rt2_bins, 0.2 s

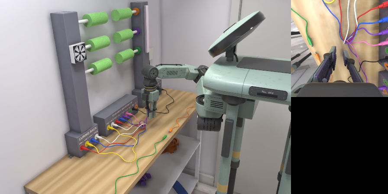R 557 -16 93, 1 1 -100, 96 -27 1, 19. Base. Camera -66 1091 753, 46 -79 -40, -87 -49 -3

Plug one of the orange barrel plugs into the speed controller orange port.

0 118 114 128 129 129 157 214 128 128 128
